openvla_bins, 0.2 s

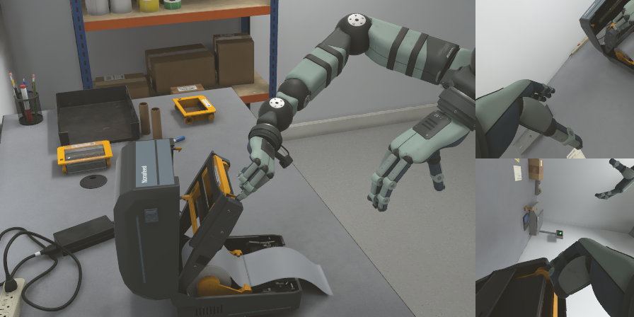R 2 69 1036, -65 75 -10, 33 16 -93, 0, tips 18 37 67, 15 39 104, 5 36 63, -8 33 56. L 230 43 770, 1 88 48, 96 -15 25, 81, tips 13 10 103, 18 -89 104, 3 -89 105, -11 -90 102. Camera 844, -1 -88 -48

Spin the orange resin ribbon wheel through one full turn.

127 128 128 128 128 128 0 128 128 128 128 129 128 128 128 128 128 128 128 128 128 128 128 128 128 255 128 128 128 128 128 128 128 128 128 128 128 128
